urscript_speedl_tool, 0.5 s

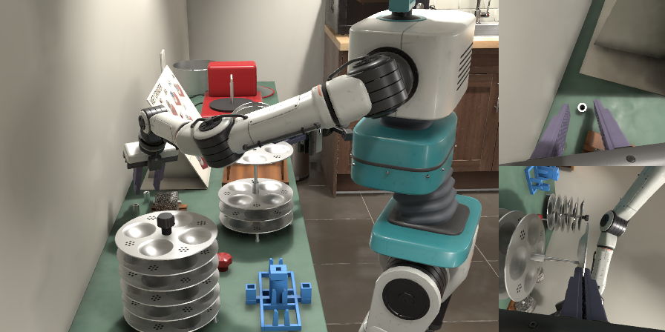R 54 497 1372, -69 0 -73, 0 -100 0, 2. L -283 647 1451, -22 87 45, 90 0 43, 42. Base. Camera 1495, -1 38 93, 100 2 0

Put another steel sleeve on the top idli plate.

speedl(in_tool([0.000, -0.087, -0.001, 0.00, 0.00, 0.00]), a=5) # right
rq_move(255) # right
speedl(in_tool([-0.010, 0.001, 0.042, 0.00, 0.00, 0.00]), a=5) # left
rq_move(251) # left
set_base([0.000, 0.000, 0.000])
